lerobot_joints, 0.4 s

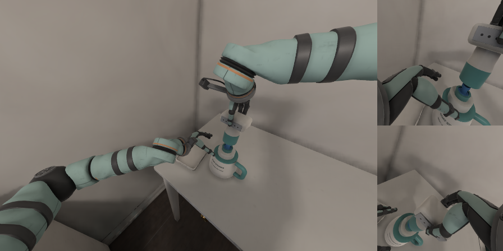R joints 136 57 -103 104 -127 113 -104, 538 -154 283, 0 0 -100, 71 -70 0, 51, tips 12 8 104, 17 71 105, 4 71 105. L joints 71 39 -59 108 42 -49 129, 544 -88 154, 0 -87 -50, -100 0 0, 81, tips 12 7 104, 20 -86 105, 6 -86 105. Torso joints 174. Base. Head 0 26. Camera 202 0 521, 78 0 -62, 0 -100 0
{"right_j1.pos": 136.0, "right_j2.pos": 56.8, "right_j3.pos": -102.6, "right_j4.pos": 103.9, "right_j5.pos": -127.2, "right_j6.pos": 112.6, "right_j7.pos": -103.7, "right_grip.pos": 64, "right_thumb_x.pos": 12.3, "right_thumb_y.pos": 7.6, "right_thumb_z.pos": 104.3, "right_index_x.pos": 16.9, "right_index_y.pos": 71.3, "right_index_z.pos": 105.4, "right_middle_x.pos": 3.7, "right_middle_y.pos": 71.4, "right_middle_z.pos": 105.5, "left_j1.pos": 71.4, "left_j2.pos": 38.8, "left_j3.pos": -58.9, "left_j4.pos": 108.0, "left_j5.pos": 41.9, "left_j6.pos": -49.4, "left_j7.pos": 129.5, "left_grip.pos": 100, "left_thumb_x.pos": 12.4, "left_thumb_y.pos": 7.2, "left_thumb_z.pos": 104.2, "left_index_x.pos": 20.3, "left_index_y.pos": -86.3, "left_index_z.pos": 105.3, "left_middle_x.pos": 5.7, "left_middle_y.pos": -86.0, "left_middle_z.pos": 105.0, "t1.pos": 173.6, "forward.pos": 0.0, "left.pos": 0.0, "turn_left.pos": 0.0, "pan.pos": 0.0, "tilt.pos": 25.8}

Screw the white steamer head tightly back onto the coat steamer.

{"right_j1.pos": 133.1, "right_j2.pos": 56.3, "right_j3.pos": -102.7, "right_j4.pos": 105.5, "right_j5.pos": -128.6, "right_j6.pos": 110.8, "right_j7.pos": -100.2, "right_grip.pos": 45, "right_thumb_x.pos": 17.0, "right_thumb_y.pos": 53.6, "right_thumb_z.pos": 87.3, "right_index_x.pos": 16.6, "right_index_y.pos": 40.3, "right_index_z.pos": 98.4, "right_middle_x.pos": 4.3, "right_middle_y.pos": 53.3, "right_middle_z.pos": 101.5, "left_j1.pos": 71.1, "left_j2.pos": 31.4, "left_j3.pos": -60.6, "left_j4.pos": 102.2, "left_j5.pos": 36.8, "left_j6.pos": -49.7, "left_j7.pos": 130.8, "left_grip.pos": 90, "left_thumb_x.pos": 13.5, "left_thumb_y.pos": 5.9, "left_thumb_z.pos": 104.5, "left_index_x.pos": 20.2, "left_index_y.pos": -84.4, "left_index_z.pos": 104.5, "left_middle_x.pos": 5.7, "left_middle_y.pos": -84.3, "left_middle_z.pos": 105.0, "t1.pos": 174.8, "forward.pos": 0.0, "left.pos": 0.2, "turn_left.pos": 0.0, "pan.pos": 0.0, "tilt.pos": 25.8}
